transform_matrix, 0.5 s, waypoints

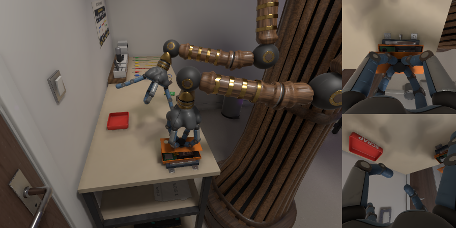R 571 -322 969, 60 16 -78, 27 88 39, 48, tips 0 -34 163, 146 0 158, 0 34 163, -144 0 159. L 521 -75 896, 3 -5 -100, -91 -42 0, 27, tips 0 22 172, 20 1 172, 2 -25 174, -26 4 174. Base. Camera 837 400 1415, -41 -72 -56, -87 49 1
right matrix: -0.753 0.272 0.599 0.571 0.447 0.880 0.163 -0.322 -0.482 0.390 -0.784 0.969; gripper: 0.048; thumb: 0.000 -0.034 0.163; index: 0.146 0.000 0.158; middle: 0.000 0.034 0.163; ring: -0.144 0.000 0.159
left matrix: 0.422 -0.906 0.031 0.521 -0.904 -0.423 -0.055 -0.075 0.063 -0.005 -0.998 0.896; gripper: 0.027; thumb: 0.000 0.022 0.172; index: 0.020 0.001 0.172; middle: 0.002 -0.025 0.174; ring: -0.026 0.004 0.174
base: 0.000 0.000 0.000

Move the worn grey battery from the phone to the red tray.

right matrix: -0.890 0.255 0.378 0.535 0.419 0.784 0.458 -0.191 -0.180 0.566 -0.805 0.963; thumb: 0.000 -0.033 0.163; ring: -0.147 0.000 0.157
left matrix: 0.320 -0.886 0.335 0.547 -0.768 -0.450 -0.457 -0.016 0.555 -0.111 -0.824 0.949; gripper: 0.012; thumb: 0.000 0.020 0.171; index: 0.010 0.000 0.166; middle: 0.000 -0.008 0.164; ring: -0.010 0.000 0.166
